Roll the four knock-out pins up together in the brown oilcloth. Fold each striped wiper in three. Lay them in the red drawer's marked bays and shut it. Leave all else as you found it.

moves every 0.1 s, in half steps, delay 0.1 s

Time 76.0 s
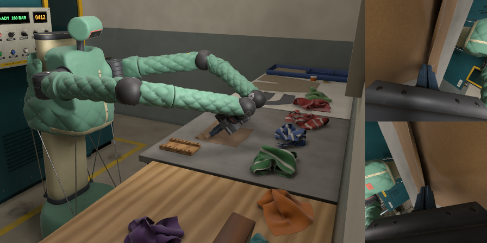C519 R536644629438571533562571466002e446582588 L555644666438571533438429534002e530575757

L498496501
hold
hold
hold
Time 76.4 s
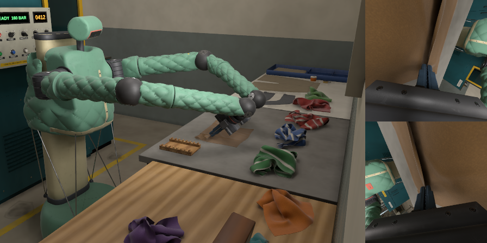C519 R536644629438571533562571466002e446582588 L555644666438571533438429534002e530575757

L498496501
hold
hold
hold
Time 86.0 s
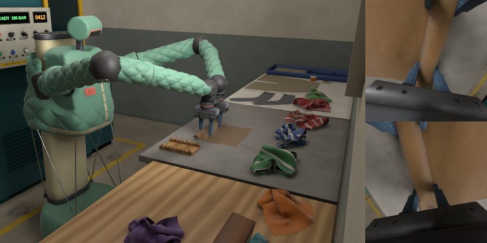C519 R530646637499600500589501455036e427555573 L544646665500600500411500545035e525556786

hold
hold
hold
hold
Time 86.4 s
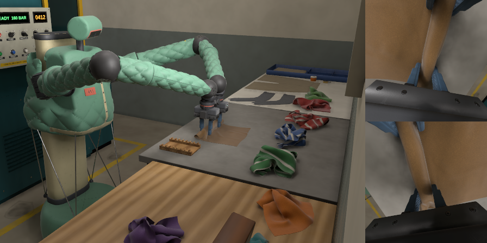C519 R530646637500600500589500455029e427555573 L544646666500600500411500545029e525557786

R498496499500500500497 L498496499500500500497
hold
hold
R498498501500500500494 L498498501500500500497
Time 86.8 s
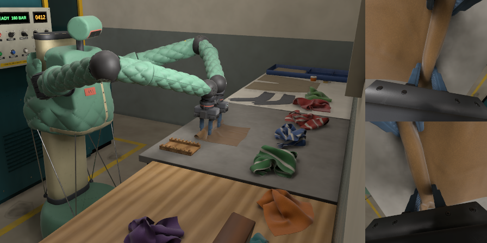C519 R530646637500600500589500455029e427555573 L544646665500600500411500545027e525557786

hold
hold
hold
hold
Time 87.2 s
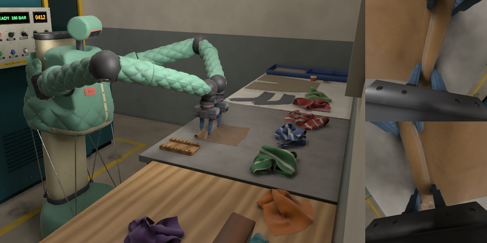C519 R530646637500600500589500455028e427555573 L544646665500600500411500545026e525557786

R496498499
hold
hold
hold
hold
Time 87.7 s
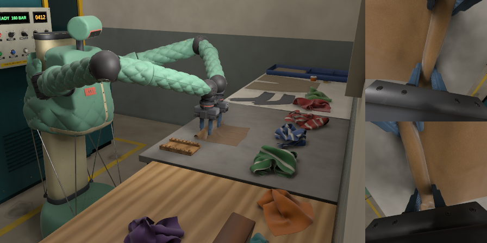C519 R530646637500600500589500455028e427555573 L544646665499600500411499545026e525557786

hold
hold
hold
hold
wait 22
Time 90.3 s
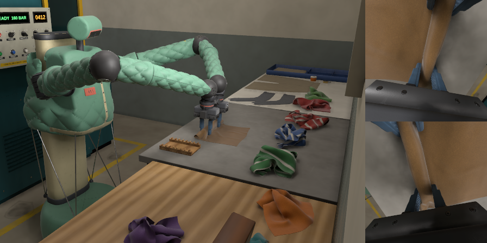C519 R530646637500600500589500455028e427555573 L544646665499600500411499545026e525557786

hold
hold
hold
hold
hold
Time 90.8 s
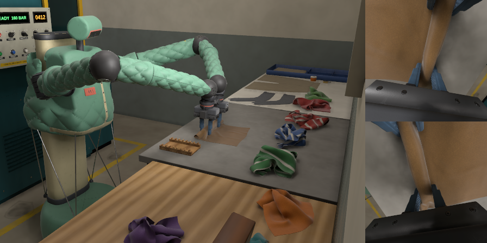C519 R530646637500600500589500455028e427555573 L544646665499600500411500545026e525557786

hold
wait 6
L496498501500500500494
hold
hold
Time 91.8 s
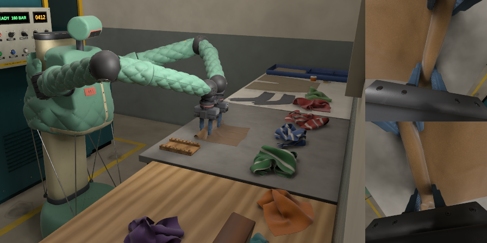C519 R530646638500600500589500455028e427555573 L544646666499600500411499545025e525557787

L498498499
hold
hold
R498496501503500503500 L498498501503500503500
R498496501505500509500 L498496499505500509500
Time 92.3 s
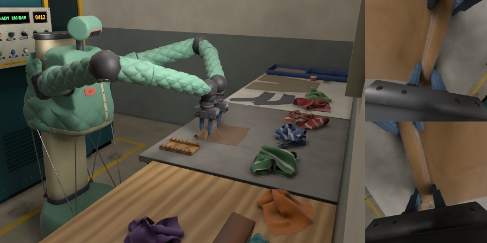C519 R530646637500600500589500455028e427555573 L544646666499600500411499545025e525557787

R498494499509500514500 L498496499509500514500
R498492501510500520500 L498496499510500518500
R498490501510500520500 L498498501510500520500
R496490501510500520500 L496496501510500520500
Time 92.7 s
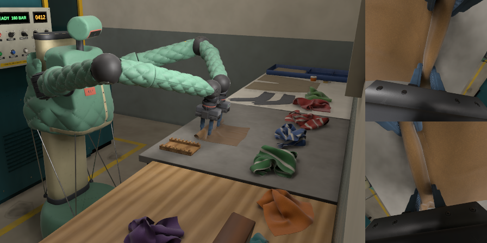C519 R530646637490599505589511456028e429558574 L544645665490599505411489544020e526558783

L496496501506500513500
hold
R496492501500500500500
hold
